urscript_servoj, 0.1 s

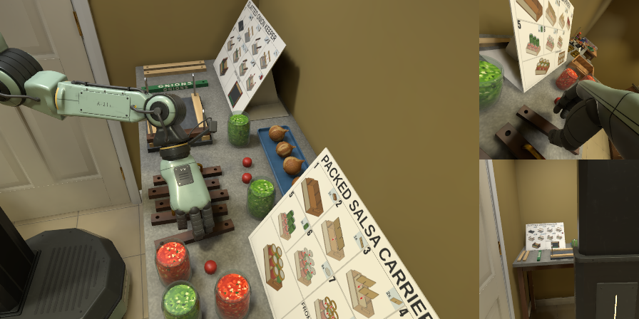R joints 19 24 67 -33 -72 63, 636 -292 64, 0 0 -100, 22 -98 0, 35, tips 19 29 149, 31 84 150, 8 84 150, -13 49 80. Torso joints 828. Base. Camera 651 -786 711, 12 72 -68, 99 -14 2
servoj([0.3327, 0.4174, 1.1682, -0.5674, -1.2647, 1.1016])
rq_move(177)
set_thumb([0.019, 0.029, 0.149])
set_index([0.031, 0.084, 0.150])
set_middle([0.008, 0.084, 0.150])
set_ring([-0.013, 0.049, 0.080])
set_torso([0.828])
set_base([0.000, 0.000, 0.0000])

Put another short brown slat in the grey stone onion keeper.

servoj([0.3310, 0.4187, 1.1542, -0.5710, -1.2537, 1.1082])
set_base([0.000, 0.000, 0.0001])
